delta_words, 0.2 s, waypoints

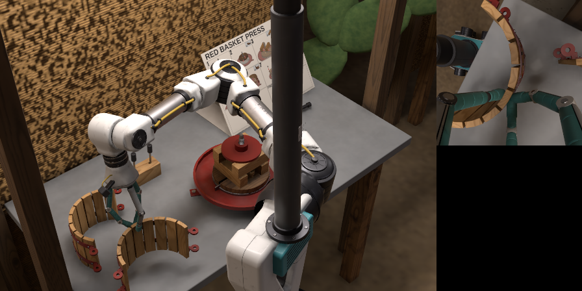R -234 1260 1110, 14 98 -17, -62 22 75, 5, tips 0 -12 199, 4 7 197, -4 7 197. Base. Camera 1422, -1 66 75, 100 1 0

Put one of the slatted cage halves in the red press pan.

R right 11 up 31 away 60 tipaway 0 open 24t500525489i475481485m525481485 B500500500
